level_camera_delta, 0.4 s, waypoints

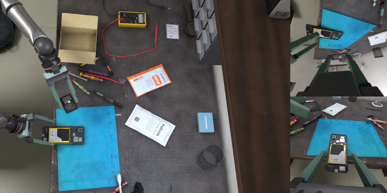R -126 1522 452, 74 67 4, 5 0 -100, 80. L -65 1425 544, 41 58 -70, 86 0 51, 49. Camera 1574, 15 91 38, 99 -16 0

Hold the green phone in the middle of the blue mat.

R505509501500500500500 L500500500500500500497
